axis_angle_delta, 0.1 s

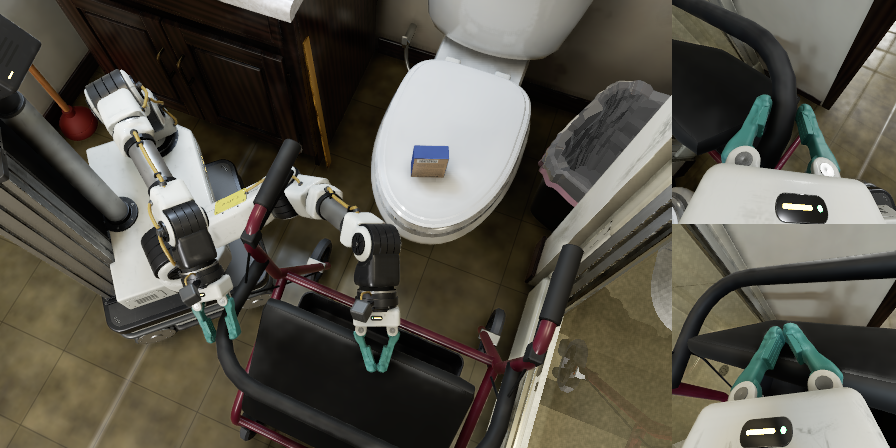R 368 -566 758, -32 -87 -37, -93 36 -4, 0. L 143 -426 742, -2 -84 -54, -91 24 -34, 27. Camera 298 -684 1687, 9 37 -93, 94 -33 -4

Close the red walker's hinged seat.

right position: 2.3 2.1 -3.6; rotation: 0.96 -0.08 0.25 3.6
left position: 0.0 0.0 0.0; rotation: -0.28 0.19 0.94 0.2; gripper: 0.0
